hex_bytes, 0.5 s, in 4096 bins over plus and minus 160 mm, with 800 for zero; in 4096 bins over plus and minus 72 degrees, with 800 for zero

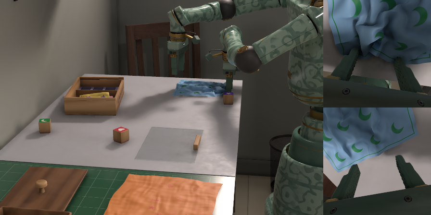R 63 570 2086, 0 100 0, -40 0 -92, 64. L 266 636 2038, 0 100 1, 19 -1 98, 63. Base. Camera 650, 0 33 94, 100 0 0

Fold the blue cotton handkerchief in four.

9676E674B7FF800A506B78127F473380C8088016DC800800800
